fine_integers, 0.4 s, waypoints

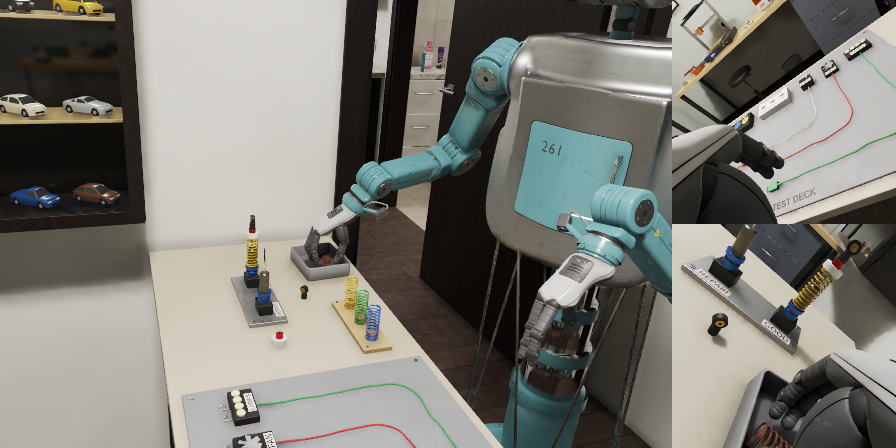R 324 -447 36, 0 0 -100, 86 -51 -1, 26, tips 16 27 123, 23 67 125, 7 68 125. L 402 162 173, 0 0 -100, -100 0 0, 96, tips 15 12 123, 21 -106 124, 4 -106 125. Base. Camera 1147 507 645, -61 -69 -38, -76 64 6
32429,-44709,3624,-27212,-15590,37,2579,1553,2709,12342,2302,6729,12461,661,6846,12472,40207,16239,17297,-22216,22211,3,9600,1514,1197,12310,2122,-10566,12424,411,-10619,12530,0,0,0

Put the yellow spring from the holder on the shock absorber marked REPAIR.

33212,-42966,6856,-27013,-15942,15,3579,1553,2109,12442,2401,7166,12560,659,7242,12475,40209,16240,17295,-22217,22211,3,9600,1514,1197,12310,2122,-10566,12424,411,-10619,12530,-6,-18,0
